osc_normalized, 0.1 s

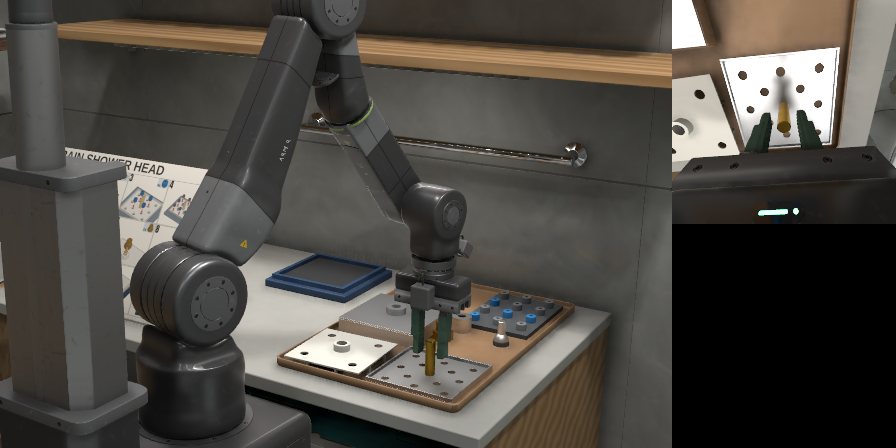R 435 -169 56, -1 0 -100, 1 -100 0, 32. Base. Camera -892 -849 677, 81 52 -27, 55 -84 1

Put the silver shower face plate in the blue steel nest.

[0.000, 0.001, -0.004, 0.003, -0.005, 0.007, 0.42, 0.000, 0.000, 0.000]
